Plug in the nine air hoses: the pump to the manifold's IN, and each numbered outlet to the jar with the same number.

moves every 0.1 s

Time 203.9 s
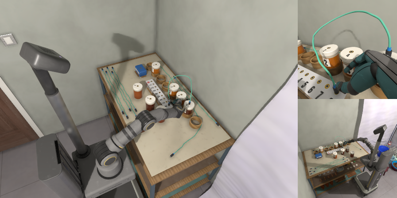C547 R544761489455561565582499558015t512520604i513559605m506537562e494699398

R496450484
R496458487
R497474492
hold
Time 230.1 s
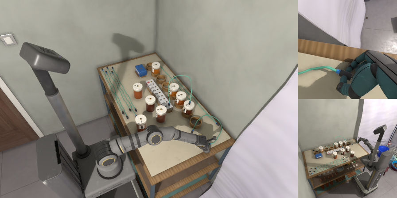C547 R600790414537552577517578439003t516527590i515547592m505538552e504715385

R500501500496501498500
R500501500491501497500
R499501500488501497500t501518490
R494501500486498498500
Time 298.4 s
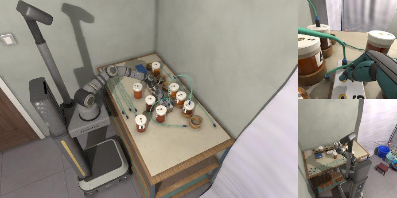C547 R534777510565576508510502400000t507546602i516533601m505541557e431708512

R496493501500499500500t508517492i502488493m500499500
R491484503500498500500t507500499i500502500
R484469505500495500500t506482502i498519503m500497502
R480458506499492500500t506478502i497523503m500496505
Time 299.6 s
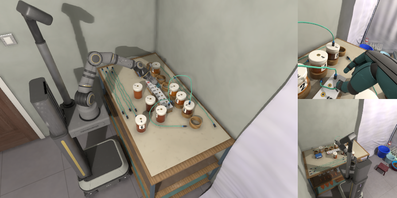C547 R517741512545586524553496415014t513521604i513558606m505537562e412673501

R490472498492484506500
R493477498493487505500
R496485498496492503500
hold
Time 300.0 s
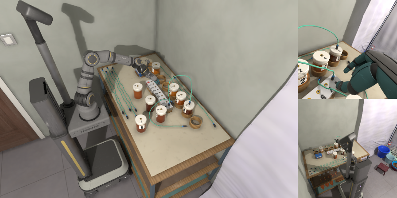C547 R514734511537590524565493424014t513521604i513558606m505537562e410666492

R500498499
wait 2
R500502502499497502500
R500505505497493503500
R499508509495487505500
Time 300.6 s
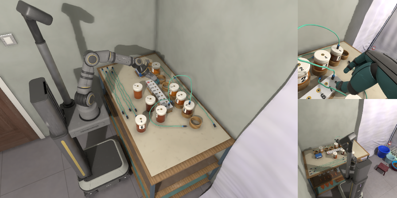C547 R514734512535591524567493426014t513521604i513558606m505537562e410666491

R499510512494483506500
R498511513493481507500
R498512512493481506500
R498512511492481506500
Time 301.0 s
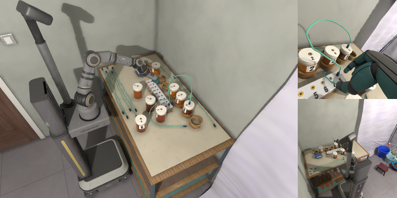C547 R513738517523595522582494443014t513521604i513558606m505537562e412666490

R498512510492481505500
R498512509491481505500
R498512509491481504500
R499512508491481504500
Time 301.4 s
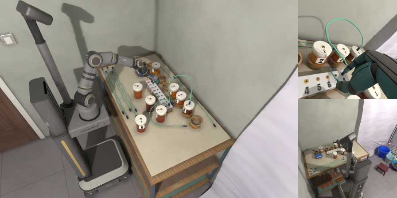C547 R511743520513598516593494464014t513521604i513558606m505537562e415667489

R499512507491480503500
R499512506491480502500
R499512506491481502500
R500511505491482501500
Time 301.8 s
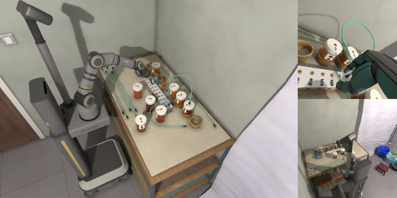C547 R511747522507599507599494487014t513521604i513558606m505537562e418667488

R501511505491482501500
R501510504492484500500
R501508503494488500500
R500505501496493500500
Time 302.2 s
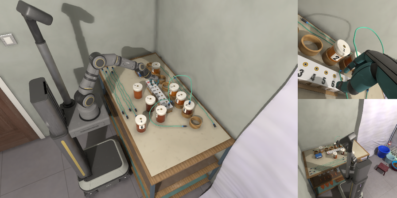C547 R511751524506600498600494507014t513521604i513558606m505537562e420668488

R500502500
hold
hold
hold
B500495500
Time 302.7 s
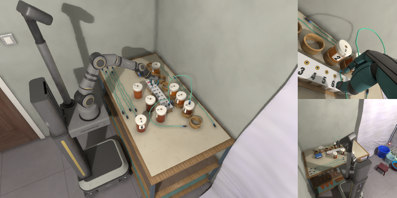C547 R511751524506600497599494510014t513521604i513558606m505537562e421669488

B500487500
B500476500
B500465500
B500456500
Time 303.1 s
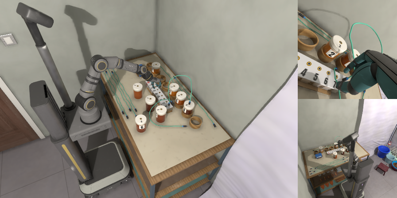C547 R515751514506600496599494510014t513521604i513558606m505537562e424669481

B500447500
B500440500
B500434500
B500430500
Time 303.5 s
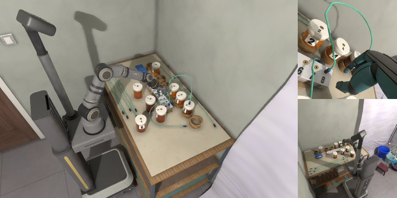C547 R526751493506600497599494510014t513521604i513558606m505537562e434669460

B500426500
B500424500
B500424500
B500426500
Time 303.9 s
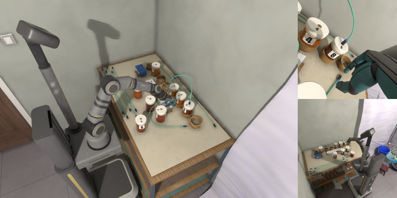C547 R539751466506600497599494510014t513521604i513558606m505537562e447669434

B500429500
B500433500
B500439500
B500446500
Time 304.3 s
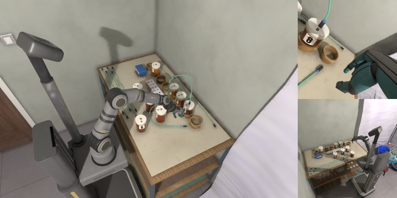C547 R550751442506600497599494510014t513521604i513558606m505537562e459669409

B500455500
B500464501
B500474500
B500484500
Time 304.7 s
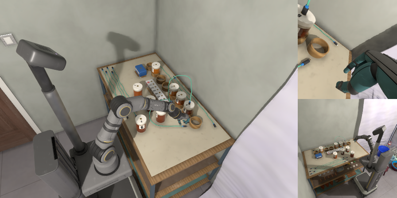C547 R556751430506600497599494510014t513521604i513558606m505537562e465669396

hold
hold
hold
hold
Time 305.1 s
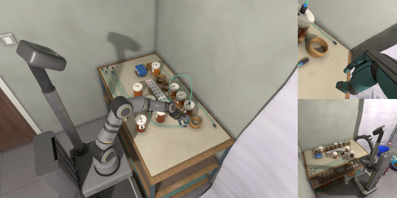C547 R556751430506600497599494510014t513521604i513558606m505537562e466669394

hold
R501503500498496500500
R501506501496491499500
R502510503494486498500
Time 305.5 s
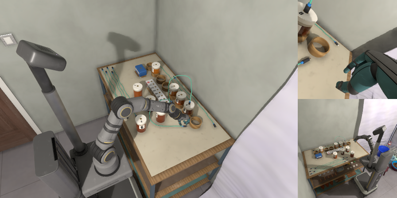C547 R556752430507600494598494516014t513521604i513558606m505537562e466669394

R503513503492483498500
R504515505491481497500
R504515505490480497500
R504515506490480496500
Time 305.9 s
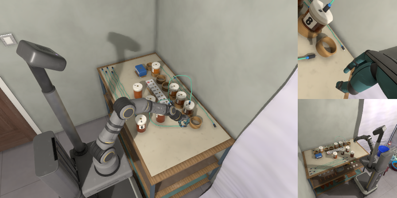C547 R557757432513598485592494538014t513521604i513558606m505537562e469671395

R505515506490480496500
R506516507491480495500
R506516507492479494500
R506515508492480494500
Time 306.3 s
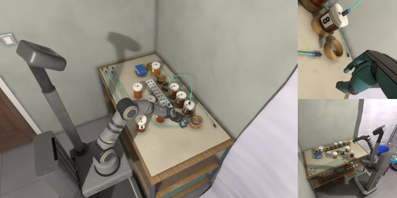C547 R560763434523595479579494560014t513521604i513558606m505537562e472673396

R505515508493480493500
R506515509493480493500
R506516510493480492500
R506516512493480492500
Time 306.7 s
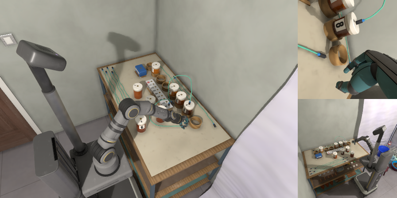C547 R562768437537590478562494578014t513521604i513558606m505537562e474677399

R505516513494480491500
R504516514495480491500
R504515515496480491500
R503515516496480490500
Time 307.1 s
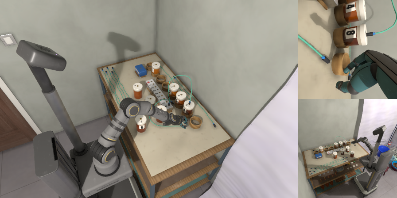C547 R564774443551584483541494591014t513521604i513558606m505537562e474683406

R503516516496480490500
R502517517497480490500
R501517517498480490500
R500517516499482491500
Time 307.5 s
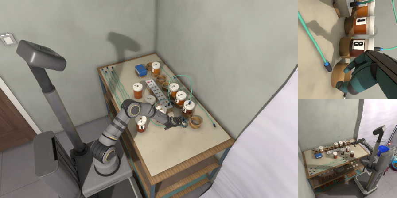C547 R565779449564577494517494598014t513521604i513558606m505537562e475691412

R499516514499485492500
R499514510499489494500
R499511507500492495500
hold
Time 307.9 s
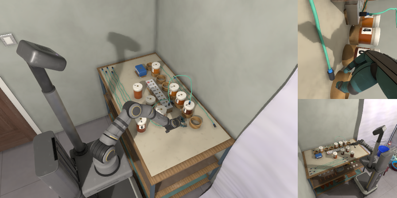C547 R564784453569572502503494600014t513521604i513558606m505537562e476697415

R500503501
R500500500500499500500
hold
hold
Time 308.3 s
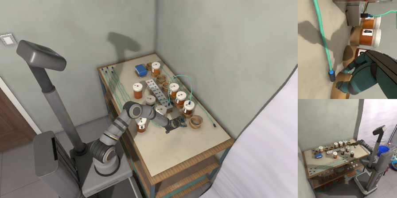C547 R564784453570572503502494600014t513521604i513558606m505537562e476698415

hold
R501507496501499500500
R501514494501498500500
R501518494e505514502
R501515497e503513503
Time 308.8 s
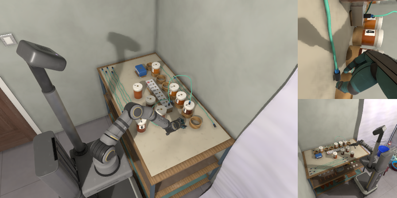C547 R565788452570572505500493600014t513521604i513558606m505537562e478701415

R500511499e501510503
R500508499e501507502
hold
hold
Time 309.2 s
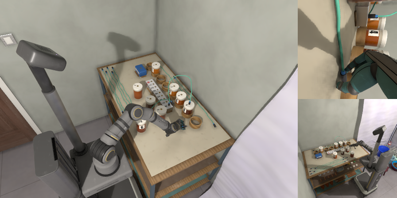C547 R564791452570572505500493600014t511521604i513558606m505537562e478703416

R501502500
Rt502503500i500497500
Rt502505500i500495500
Ri500494500
Rt502505500i500494500
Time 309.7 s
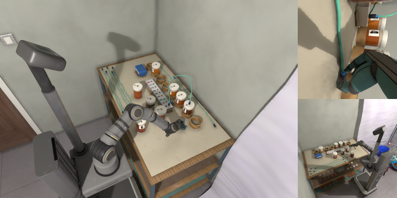C547 R564791452570572504500494600011t510522604i513554606m505537562e478704416

R501501500500499501500t502505500i500494500
Rt502506500i500494500
Ri501493500
R501502499500500500500t502506500i501492499
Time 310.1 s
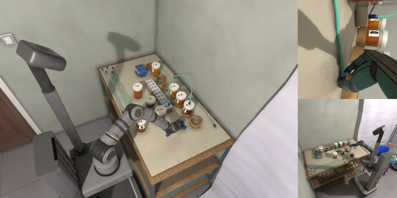C547 R564791452569572505500494600005t510525605i513550607m505537562e478703416

Rt502506498i501492497
Rt503516495i503483493m500500498
Rt505525489i505475487m500500497
Rt505526489i506474486
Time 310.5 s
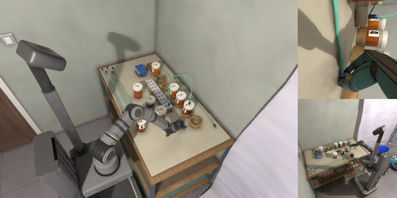C547 R565791452570572505499493600002t511528604i513548606m505537560e478704416

Rt505526489i506473486m500500497
Rm500500497
hold
Rm500500497
hold
hold
Rm500500498
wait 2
R500497498m500501498
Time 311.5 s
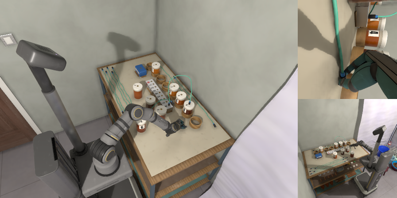C547 R565791452570572505499493600002t511528604i513548606m505537554e478704416

R500490498
R500477498
R500463499500501500500t503519493i504479491
R498450499500503500500t503512497i503486495
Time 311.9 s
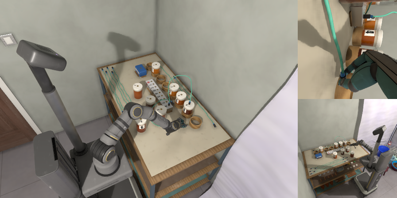C547 R564785452569572505500494600003t511528604i513548606m505538553e477699415

R496441500501505500500
R492437500502510500500t503512496e473455489
R488437500502515500500t503516495i501484493e466457489
R483444499503519501500t504519494i501481492e461462491
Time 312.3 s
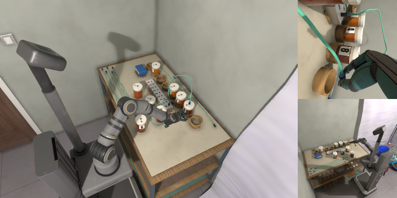C547 R562764452570572499510492599003t511527605i516547606m505538553e468684411

R480450497503521500500t505521492i502479490
R479457495504522500500t505524491i503477489
R478459494503523500500t506526489i505475487
R478461492503524500500t506527488i505474486
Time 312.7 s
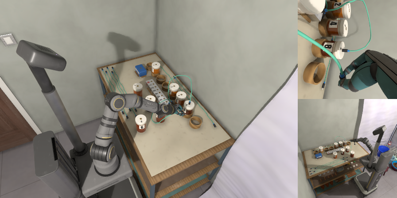C547 R555748450568572485534488593003t510527605i514547606m505538553e454674409

R478461491503524499500
R478461491503523498500
R477460491503523498500
R475459489503523498500
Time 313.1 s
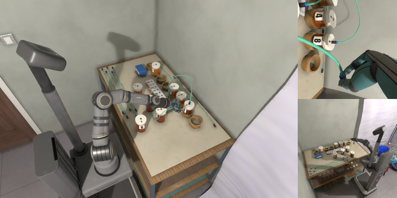C547 R547735447562572470558484580003t510527604i514547606m505538553e438673410

R473459487503523498500
R471459483502523497500
R470460480502523497500
R476460476502524497500
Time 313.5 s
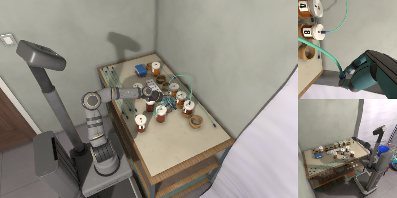C547 R537721441554572457577480561003t510527604i514547606m505538553e424674409

R486462473503523498500
R504466470502522498500
R518470467502519499500
R528474465502517499500
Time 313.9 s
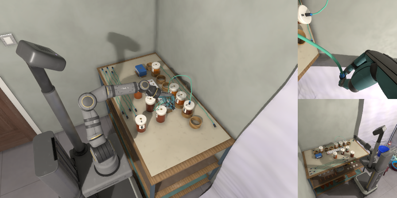C547 R535709431542573446589477539003t510528604i514547606m505538553e422675410

R530476464503516500500t507523491i504477489
R528477463503516500500t507521492i503479490
R526477462503515499500t507514496i502487495
R524478460503514499500t506516495i502485494
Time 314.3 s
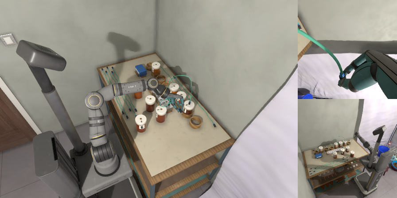C547 R544701418531575442595476520003t511527605i515547606m505538553e431674411

R524478459503514499500t505514496i501487495
R523478458503515499500
R523478459503515499500t502514495
R523478459503514498500
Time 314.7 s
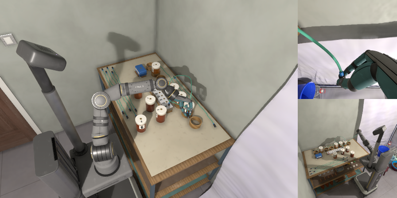C547 R552694404522577440597474502004t514526605i513547606m505538553e440673410

R524478459503514498500t501515495
R525479459502514498500
R526479459502514498500
R526479460502514498500t501516495i503486495
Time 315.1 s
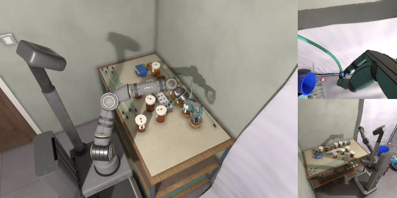C547 R560686390513579440595473485004t513526605i513547606m505538553e453673408

R526479460503514498500t500514496i502487495
R525479460503515497500
R524480460503515497500
R520482465504515497500
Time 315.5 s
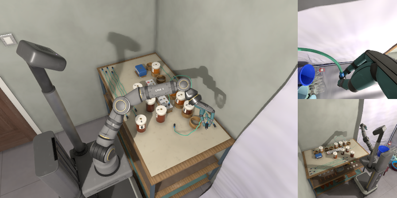C547 R568679377504580441590471467004t511526605i513547606m505538553e469676403

R515486472504514498500
R509490481504511498500
R505494488502508498500
R503497494
